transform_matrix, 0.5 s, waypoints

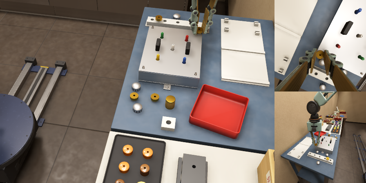R 989 175 81, 0 0 -100, -95 -32 0, 25. Camera 916 -806 782, -10 66 -74, 99 17 1
matrix: 0.320 -0.947 0.002 0.989 -0.947 -0.320 -0.002 0.175 0.002 -0.001 -1.000 0.081; gripper: 0.025

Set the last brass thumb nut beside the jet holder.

matrix: 0.898 -0.439 0.003 0.989 -0.439 -0.898 0.000 0.176 0.002 -0.001 -1.000 0.083; gripper: 0.014
